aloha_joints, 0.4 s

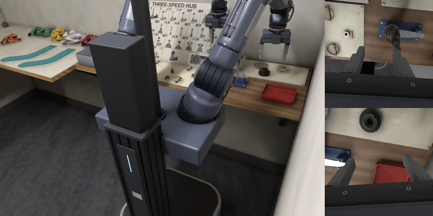R joints -4 29 -17 89 -13 60 -20, 494 -316 969, 0 0 -100, 26 -97 0, 88. L joints -30 43 20 80 -28 76 58, 424 -82 1040, 1 0 -100, 0 -100 0, 50. Torso joints 518. Base. Camera -661 -475 1501, 67 46 -58, 51 -86 -9
[-0.529, 0.752, 0.345, 1.402, -0.490, 1.318, 1.013, 0.46, -0.066, 0.502, -0.298, 1.557, -0.233, 1.039, -0.345, 0.80, 0.518, 0.000, 0.000, 0.000]

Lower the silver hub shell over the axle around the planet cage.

[-0.330, 0.592, 0.347, 1.638, -0.508, 1.208, 0.890, 0.46, -0.229, 0.647, -0.296, 1.481, -0.201, 1.034, -0.171, 0.80, 0.517, 0.000, 0.000, 0.000]
